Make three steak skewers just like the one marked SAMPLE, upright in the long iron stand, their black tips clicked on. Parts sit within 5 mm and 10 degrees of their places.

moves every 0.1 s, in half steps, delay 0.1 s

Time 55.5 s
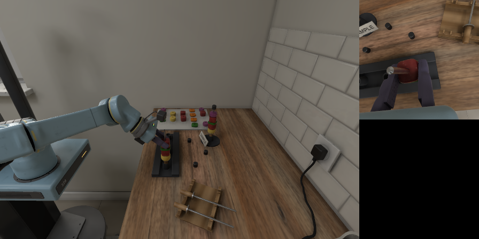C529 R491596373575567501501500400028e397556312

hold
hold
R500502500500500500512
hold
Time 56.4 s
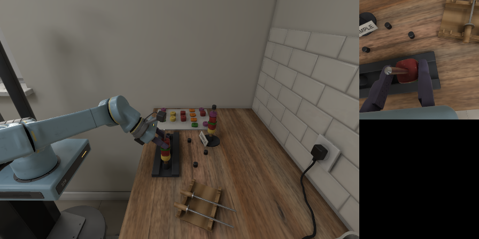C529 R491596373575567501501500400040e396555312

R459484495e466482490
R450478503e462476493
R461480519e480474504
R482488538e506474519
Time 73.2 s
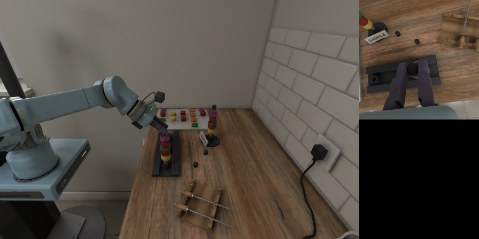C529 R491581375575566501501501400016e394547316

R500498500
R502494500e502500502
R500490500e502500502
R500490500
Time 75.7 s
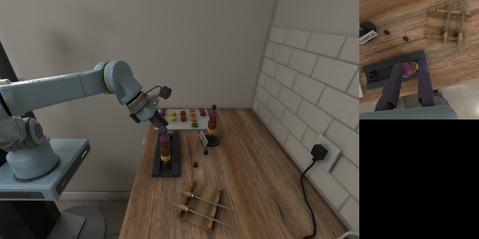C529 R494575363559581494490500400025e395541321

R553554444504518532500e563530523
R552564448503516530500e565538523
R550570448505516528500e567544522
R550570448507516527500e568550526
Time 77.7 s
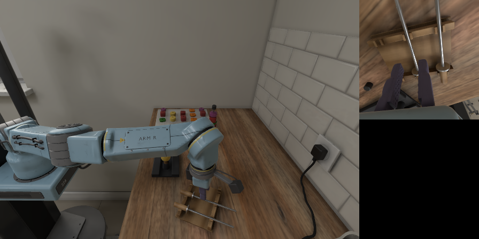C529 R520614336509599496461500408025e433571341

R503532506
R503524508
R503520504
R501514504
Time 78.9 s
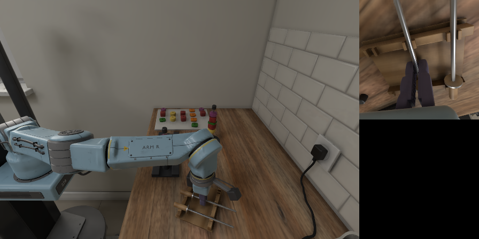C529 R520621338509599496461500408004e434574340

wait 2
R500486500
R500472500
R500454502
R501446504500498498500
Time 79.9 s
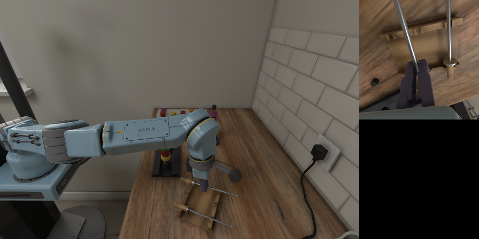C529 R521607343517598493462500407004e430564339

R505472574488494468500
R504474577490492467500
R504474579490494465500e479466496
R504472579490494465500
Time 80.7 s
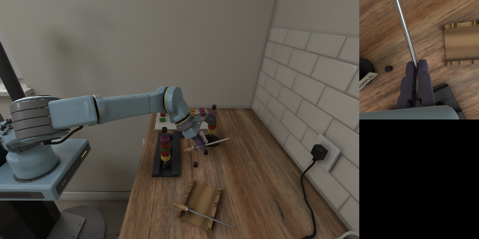C529 R523595377563575481471501404004e423548342

R501472575490494465500e503478530
R497472576492494465500e505482530
R489478565492494465500e504488522
R477484553492494465500e502492512
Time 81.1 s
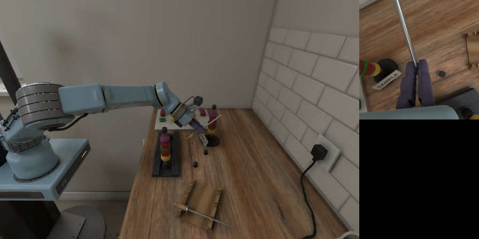C529 R523590393581555480476501403004e424544348

R464494539492494465500
R454500529492494465500
R442508515492494465500
R432514506494496465500e498516478
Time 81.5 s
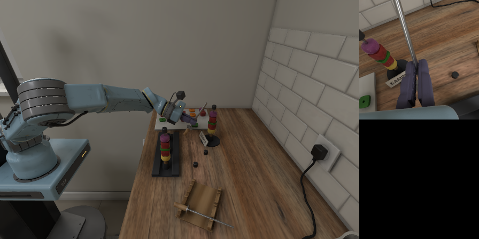C529 R514588401593531482481500402004e423543347

R425516501494496465500e504526475
R425518501494494465500e508536474
R427518499494494467500e516566463
R435518498495496470500e522598451
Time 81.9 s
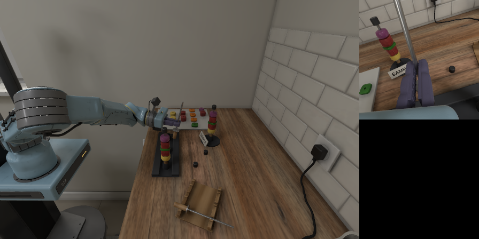C529 R497592402599505486486500401004e424553340

R455512498496498478500e519590460
R473506499498500486500e512562476
R487504498
R496502499500502498500
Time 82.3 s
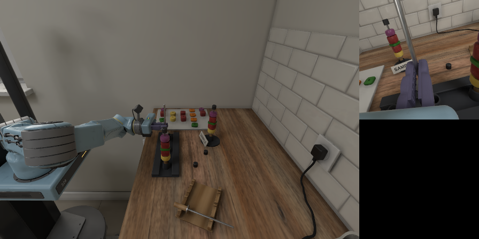C529 R488594402599490488488500401004e427566334

hold
R502500500500500500500
hold
hold
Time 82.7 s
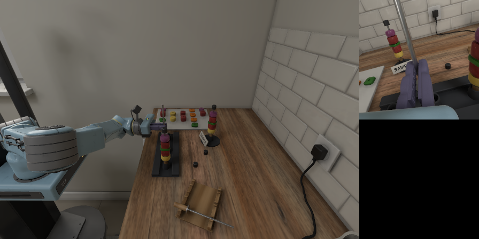C529 R488594402599490487487500401004e427566334

R506506491e497508492
R511512484e495518485
R511516482e494522481
R510516486e497526484
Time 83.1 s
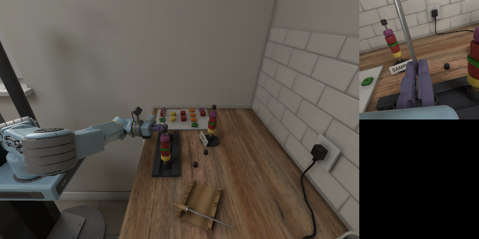C529 R490596399599490487487500401004e426570331

R507516493e499530486
R504518497e504540491
R500522500e504540489
R500526500e505540493
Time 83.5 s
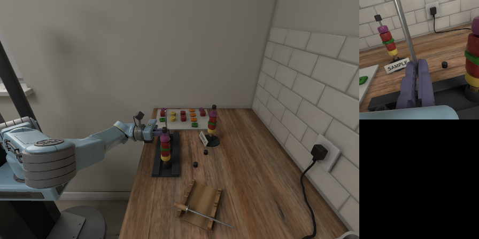C529 R491599398599490487487500401004e427577329

R500526500e506534499
R500520500
R500512500
hold
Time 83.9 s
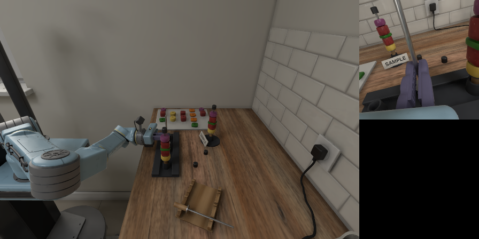C529 R491604398599490487487500401004e427582328

hold
R500500500500500500514
hold
hold
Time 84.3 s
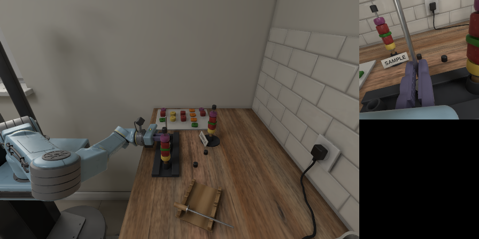C529 R491605398599490487487500401014e427582328

hold
R498500500
R489498498
R477494496
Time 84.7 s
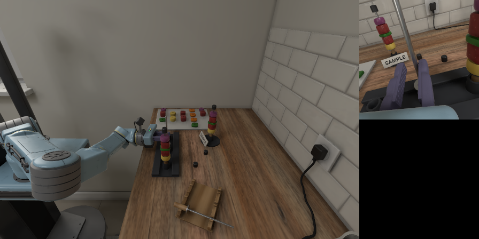C529 R490604398599489487487500401020e427583328

R464488500500500502500
R455486512501498504520
R466490526501496508500
R482498538501496514500e516500521
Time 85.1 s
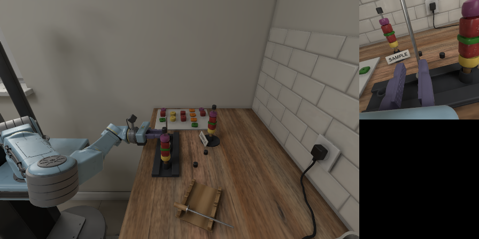C529 R482602401599493489489501401030e427585327

R498504557502494522500e527488540
R507508570503492528500e533482549
R512510577502490532500e534476553
R510512579502488532500
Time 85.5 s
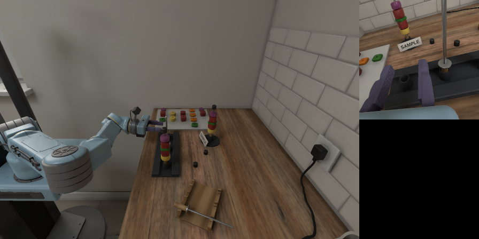C529 R482604415599513495495500400040e433582337

R509512582502488532500
R509512582500488535500
R510510579500488535500e522480555
R508510580500488533500e522490555
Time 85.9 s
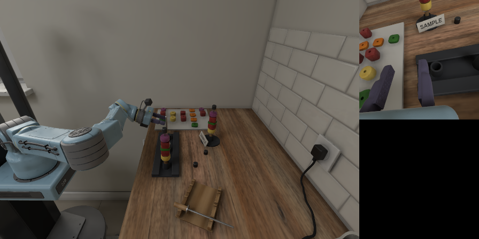C529 R485606433593537503503500400040e439576350

R508512580498488533500e521490561
R506510578498488533500e520494557
R505510574497490531500e519496558
R506510566497490527500e516498554
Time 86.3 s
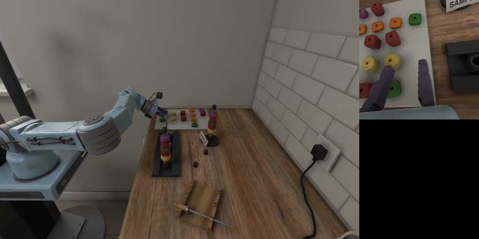C529 R486609449581558509511500401040e444575363

R505506550498492521500e511502539
R501502528500496512500
R500500512
hold
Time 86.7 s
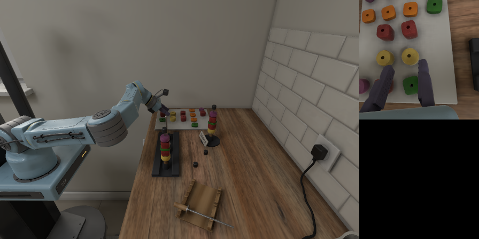C529 R487609457574567512515500401040e446574369

hold
hold
R508506501
R521510502
R529518505498500502500
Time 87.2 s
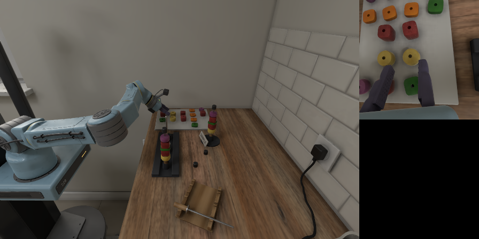C529 R488610457574566512515501401040e446576369

R533524504e508532509
R523532504e509542503
R511536504
R503532504
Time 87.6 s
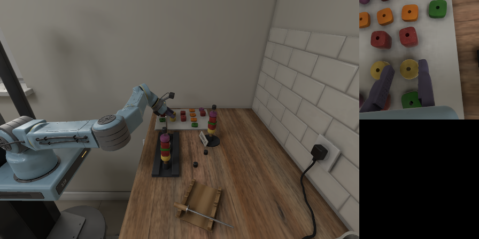C529 R494616458573567511515500401040e448583371

R501524504
hold
R500502500
R500500500500500498489
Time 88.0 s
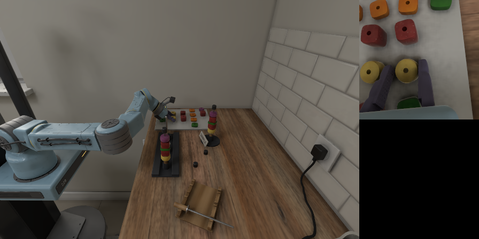C529 R494620459573567511515500401040e448585371

R500500500
hold
hold
R500500500500500500492
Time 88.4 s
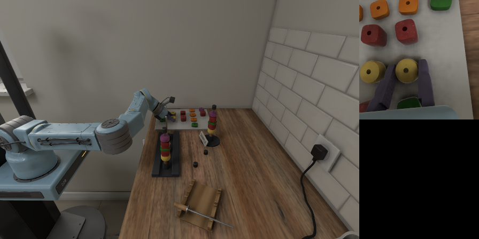C529 R494620459574567511515500401033e448585371

hold
hold
hold
R500488500
R500474500
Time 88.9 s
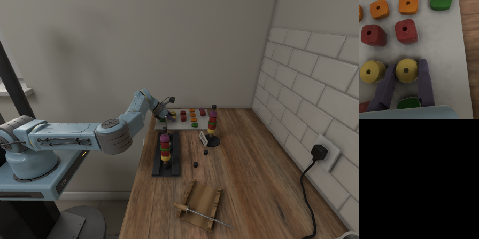C529 R494620459574567511515500401033e448585371

R500458498e496476499
R499450492e493470493
R496452478e490470479
R493458463502502502500e485470464
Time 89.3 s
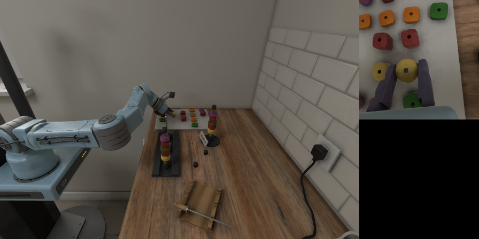C529 R494610458574567511515500401033e446578369

R491460439502504502500e478466447
R486458423500506500500e472466432
R484454413500506500500e467468427
R484456413500506500500e460466426
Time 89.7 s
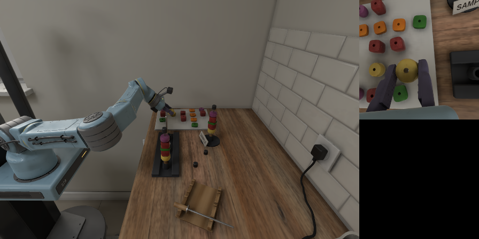C529 R491601443574567509512501401033e440571355

R484454411500506500500e456468427
R484454413498506500500e455472429
R486454411498506500500e451474432
R484454411500506500500e447478432
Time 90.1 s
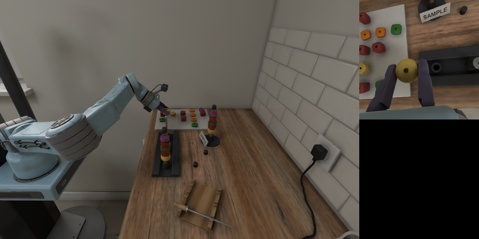C529 R488591424574567506508500400033e430564339

R484454411500506500500e444482435
R484454413500506502500e442482439
R486458421500506502500e448488446
R488462431500506500500e455492455
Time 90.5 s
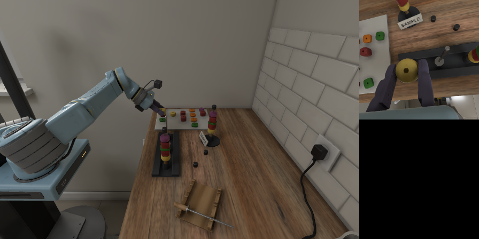C529 R484581405574567503504500400033e417561326

R491474451
R495486470
R499494486
hold
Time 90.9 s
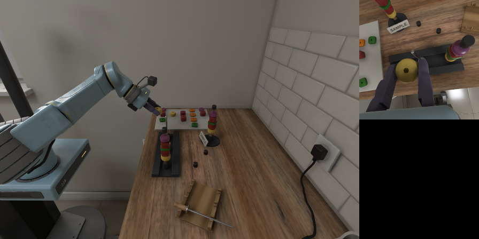C529 R482576396574567502502500400033e413560321

hold
hold
R512502500
R526504499
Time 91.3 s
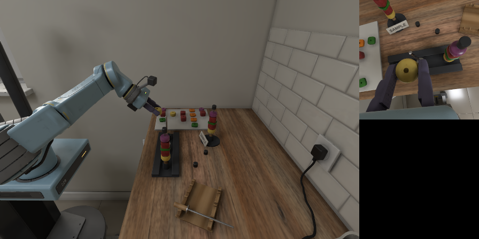C529 R483576395574567501502500400033e413560321

R536506500e522522510
R536508500e524524512
R524512500e516518507
R510516500e506512501
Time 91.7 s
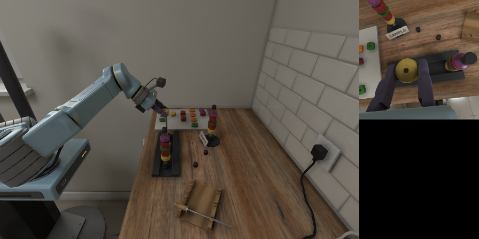C529 R490578395574567501502500400033e417564323

R502526502e506520497
R500538500e507528495
R500558500e509540492
R500574500e511552492
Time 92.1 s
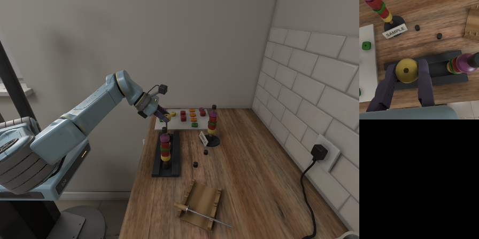C529 R490586395574567501502500400033e418571322

R500582500e511558494
R500580500e509560492
R500574500e507556495
R500564500e506548497
